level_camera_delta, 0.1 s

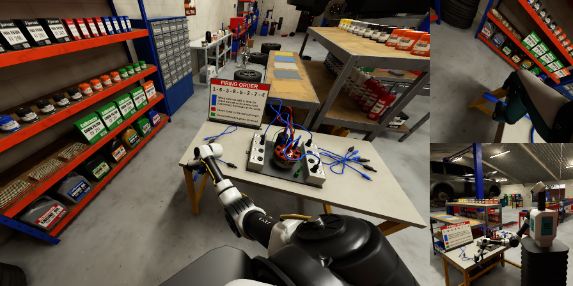R -109 699 515, 0 100 2, -96 0 29, 19, tips 17 23 106, 17 70 108, 6 44 74, -10 40 66, -22 39 60. Base. Head -30 42. Camera 725, 0 67 74, 100 0 0

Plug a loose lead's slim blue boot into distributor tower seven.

R498527496503501499501t500500501i500500500m500500500r500500499l501500500 B500500500
